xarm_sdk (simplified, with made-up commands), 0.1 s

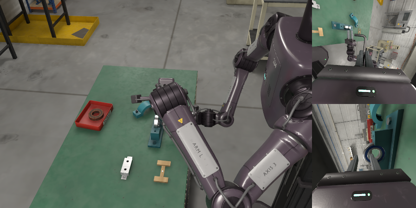R 509 -208 99, 100 0 -4, -4 4 -100, 36. L 462 36 440, 9 -81 -58, 2 -58 82, 6. Base. Camera 354 808 1076, 14 -74 -66, -99 -15 -4
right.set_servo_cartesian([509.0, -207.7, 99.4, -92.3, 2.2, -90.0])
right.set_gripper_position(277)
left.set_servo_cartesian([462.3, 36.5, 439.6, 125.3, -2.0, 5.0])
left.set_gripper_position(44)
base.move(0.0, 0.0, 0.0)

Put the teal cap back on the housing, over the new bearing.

right.set_servo_cartesian([510.6, -225.1, 128.5, -99.4, 8.5, -89.2])
right.set_gripper_position(462)
left.set_servo_cartesian([462.3, 35.7, 439.7, 125.4, -2.0, 5.0])
left.set_gripper_position(0)
base.move(0.0, -0.2, 0.0)
